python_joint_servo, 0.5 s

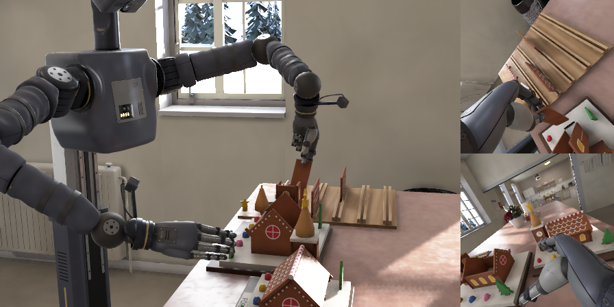R joints 56 70 -92 96 -143 -22 -86, 533 -235 1024, 13 89 -44, 98 -4 20, 96, tips 15 -12 123, 21 106 124, 4 106 125, -13 107 122, -28 104 102. L joints 109 40 -120 89 101 -90 142, 535 256 1094, -7 -37 -93, 18 -92 35, 1, tips 15 -39 124, 24 -54 125, 7 -55 125, -10 -42 57, -22 -41 51. Torso joints 823. Base. Camera 1211 -1238 1480, -51 83 -22, 85 52 -2
right.servo_j([0.969, 1.223, -1.607, 1.680, -2.492, -0.390, -1.500])
right.gripper.move(0.096)
right.move_thumb(0.015, -0.012, 0.123)
right.move_index(0.021, 0.106, 0.124)
right.move_middle(0.004, 0.106, 0.125)
right.move_ring(-0.013, 0.107, 0.122)
right.move_little(-0.028, 0.104, 0.102)
left.servo_j([1.895, 0.695, -2.089, 1.561, 1.763, -1.579, 2.473])
left.gripper.move(0.001)
left.move_thumb(0.015, -0.039, 0.124)
left.move_index(0.024, -0.054, 0.125)
left.move_middle(0.007, -0.055, 0.125)
left.move_ring(-0.010, -0.042, 0.057)
left.move_little(-0.022, -0.041, 0.051)
torso.move(0.823)
base.move(0.000, 0.000, 0.000)

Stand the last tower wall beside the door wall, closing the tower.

right.servo_j([0.969, 1.223, -1.606, 1.681, -2.491, -0.390, -1.501])
left.servo_j([1.845, 0.702, -2.087, 1.569, 1.784, -1.541, 2.594])
left.gripper.move(0.000)
left.move_thumb(0.017, -0.056, 0.118)
left.move_index(0.022, -0.045, 0.122)
left.move_middle(0.006, -0.047, 0.121)
left.move_ring(-0.011, -0.042, 0.056)
left.move_little(-0.021, -0.041, 0.052)
